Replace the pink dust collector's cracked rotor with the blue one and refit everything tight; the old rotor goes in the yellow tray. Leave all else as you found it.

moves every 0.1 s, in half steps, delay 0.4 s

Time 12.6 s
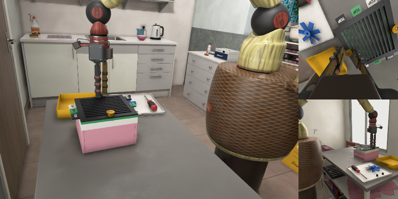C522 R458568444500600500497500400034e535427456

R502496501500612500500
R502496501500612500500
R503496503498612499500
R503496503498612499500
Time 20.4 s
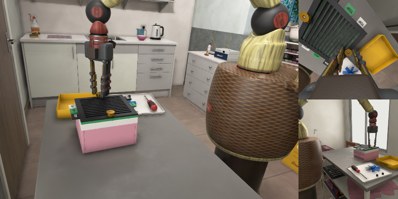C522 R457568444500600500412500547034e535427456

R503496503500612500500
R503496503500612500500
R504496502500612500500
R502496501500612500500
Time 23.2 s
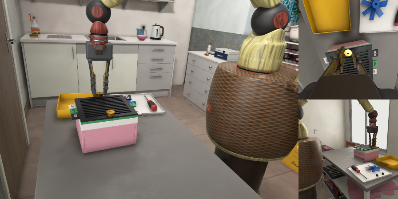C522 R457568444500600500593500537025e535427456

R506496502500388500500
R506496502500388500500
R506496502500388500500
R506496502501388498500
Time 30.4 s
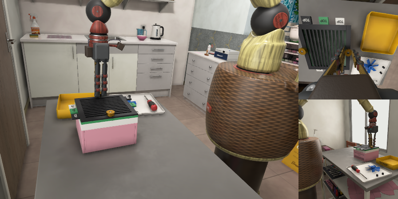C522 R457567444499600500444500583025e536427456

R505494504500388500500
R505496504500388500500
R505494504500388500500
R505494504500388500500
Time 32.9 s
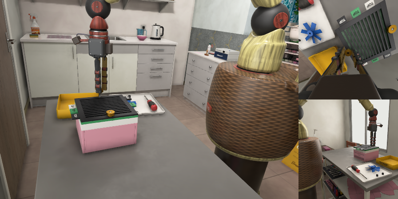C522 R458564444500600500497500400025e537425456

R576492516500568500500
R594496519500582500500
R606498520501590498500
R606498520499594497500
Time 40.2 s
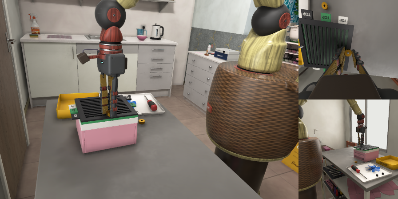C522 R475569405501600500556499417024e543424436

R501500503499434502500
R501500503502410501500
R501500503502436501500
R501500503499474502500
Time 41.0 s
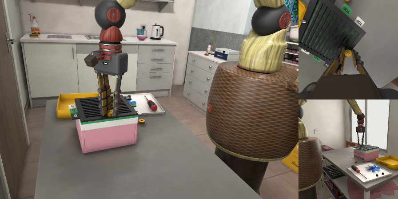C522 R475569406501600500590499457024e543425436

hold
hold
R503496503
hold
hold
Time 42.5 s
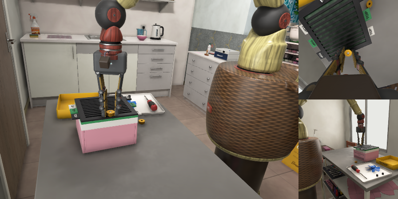C522 R475568406500600500599500514025e543425436

R504496502498390499500
R504496502500390500500
R506496502500392500500
R506496502500392500500
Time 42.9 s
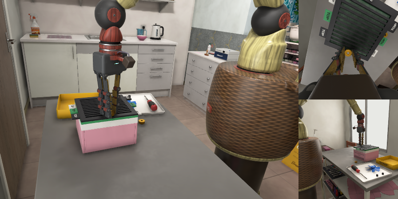C522 R474568406500600501556499583025e543425436

R506496502500392500500
R505496504500392500500
R505496504500392500500
R505496504500392500500
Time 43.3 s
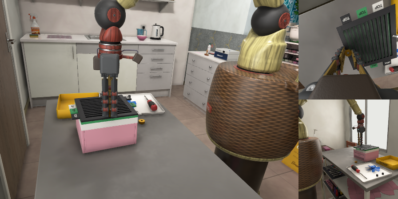C522 R474568405500600501478499598025e544424436

R505496504500392500500
R505496504502392501500
R505496504502390501500
R505496504502390501500
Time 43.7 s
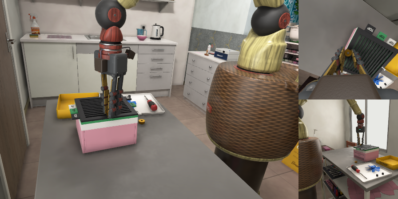C522 R474568405499600500414500551025e544424436

R504496506500392500500
R504496506500392500500
R502496505500392500500
R502496505502392501510
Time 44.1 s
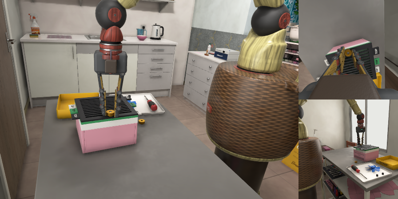C522 R474568405499600500404499472025e544424436

R502496505501392503508
R502496505499398502500
R502496505500436500500
hold
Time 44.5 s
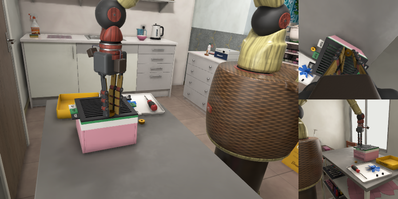C522 R475568405500600499455500411025e544424436

hold
hold
R502496501500500500500
hold
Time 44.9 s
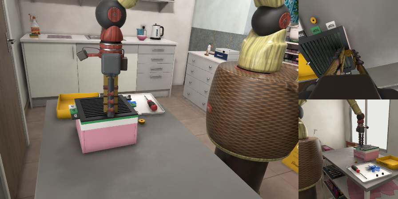C522 R475568405500600499521499402025e544424436

hold
hold
R503496503500546500500
R503496503500594500500
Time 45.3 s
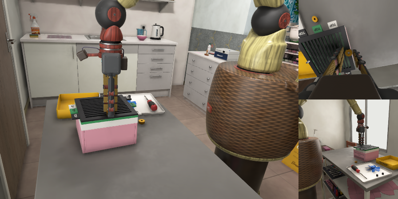C522 R475568406500600500522500402033e544424436

R504496502500612500500
R502496501500612500500
R501496503500612500500
R501498503500612500500
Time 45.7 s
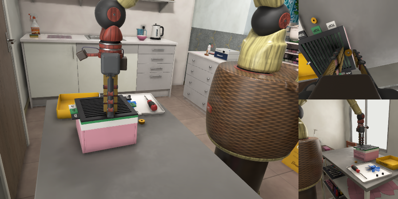C522 R475568406500600500509500400033e544424436

R503498503500612500500
R504496502500612500500
R502496501500612500500
R502496501500612500500
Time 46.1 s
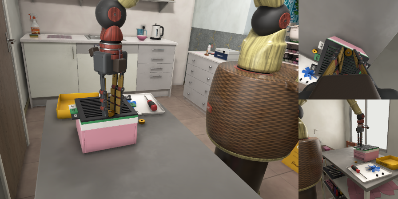C522 R475568406500600500431500427033e544424436

R501496503500612500500
R501496503500612500500
R503496503498612499500
R504496502498612499500
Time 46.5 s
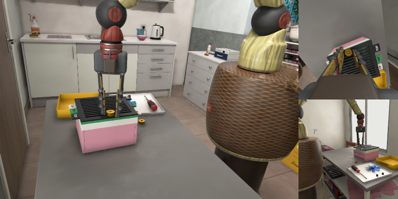C522 R475568406500600500400500503033e544424436

R503496503501612498500
R501496503501612498500
R502496501500612500500
R504496502500612500500
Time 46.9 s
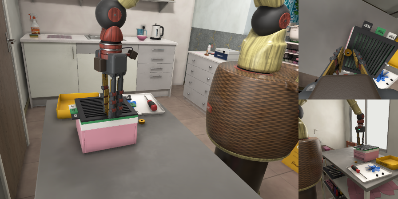C522 R475568406500600500436500577033e544424436

R504496502500612500500
R503496503500614500500
R503498503500614500500
R503498503500612500500
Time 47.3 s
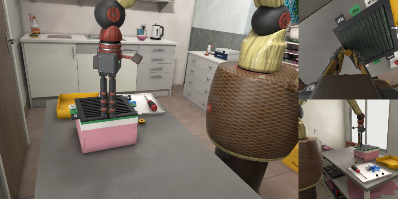C522 R474568406500600500514500599033e544425436

R502496501500612500500
R502496501500612500500
R504496502500612500500
R503496503500612500490
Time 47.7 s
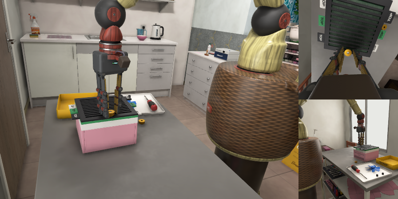C522 R475568406500600500584499554033e544425436

R501496503500612500500
R501496503500604500500
R504496502500564500500
R504496502499516502500
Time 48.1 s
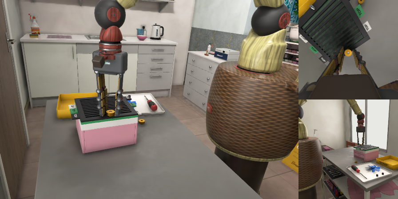C522 R475568405501600500596499473033e544425436

R502496501499456502500
R501496503500410500500
R503496503500392500500
R502496505500388500497
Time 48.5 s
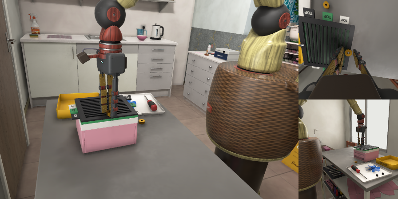C522 R475568406501600500557500418032e544425436

R502496505500388500500
R503496503499388502500
R503496503499386502500
R501496503500386500500
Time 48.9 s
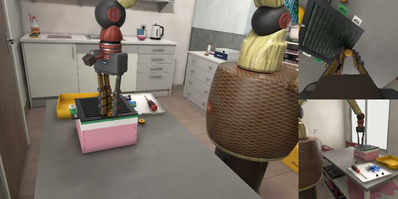C522 R475568405500600500591500458025e544425436

R501496503500388500500
R501496503500388500500
R501496503499388502500
R503496503499388502500
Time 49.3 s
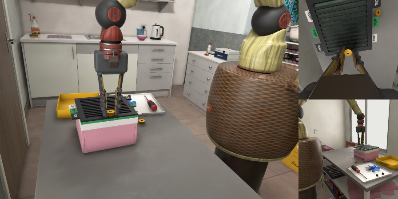C522 R475568405500600500591500540025e544425436

R503496503500388500500
R504496502500388500500
R504496502500388500500
R504496502499388502500
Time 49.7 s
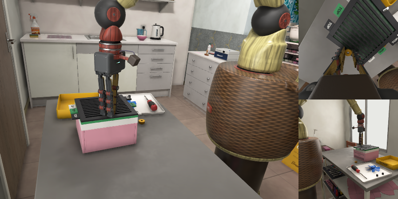C522 R475568406500600500531500595025e544425436

R504496502499388502500
R504496502500386500500
R504496502502386501500
R503496503502388501500
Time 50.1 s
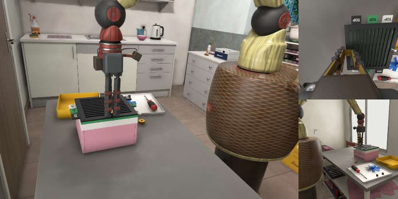C522 R474568406500600500449500586025e544425436

R505496504500388500500
R505496504500388500500
R505496504500388500500
R505496504500388500500
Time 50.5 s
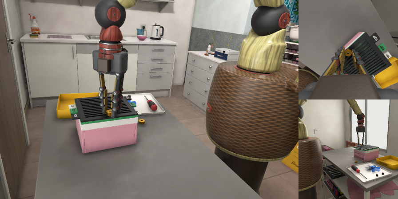C522 R474568405500600500402500519025e544425436

R505496504500388500500
R505496504500388500508
R505496504500388500500
R505496504500396500500
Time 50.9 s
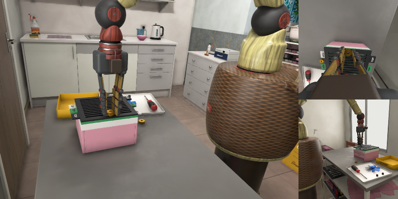C522 R474568405500600500421500439025e544424436

R503496503500434500500
R501494503499476502500
hold
hold
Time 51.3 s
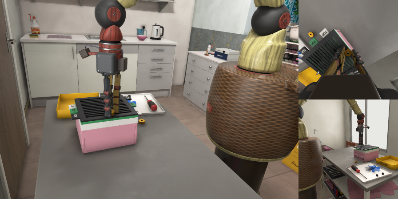C522 R475568405500600500493500400026e544425436

hold
hold
R501496503500546500500
R501496503500594500500
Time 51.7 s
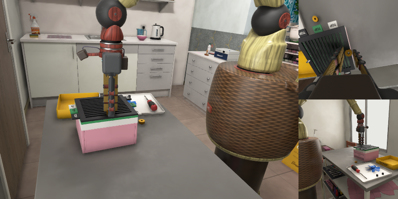C522 R475568406500600500522500403033e544424436

R502496501498612499500
R504496502498612499500
R503496503500612500500
R501496503500612500500
R502496501500612500500
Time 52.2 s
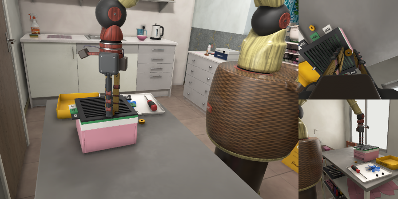C522 R475568406500600500488500401033e544424436

R501498503501612498500
R503498503501612498500
R503496503500612500500
R504496502500612500500
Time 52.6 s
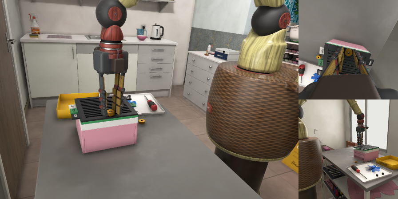C522 R475568406500600500418500443033e544424436

R504496502500612500500
R502496501500612500500
R501496503500612500500
R501496503500612500500
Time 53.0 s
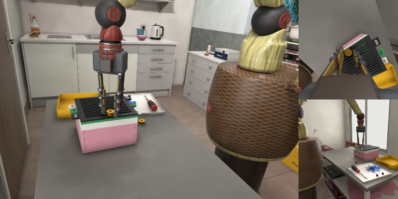C522 R475568406500600500403500524033e544425436

R503496503500612500500
R504496502500612500500
R504496502498614499500
R501496503498614499500
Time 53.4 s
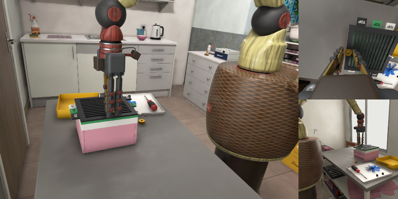C522 R475568406500600500453500588033e544425436

R501496503500612500500
R501496503500612500500
R504496502500612500500
R504496502500612500500
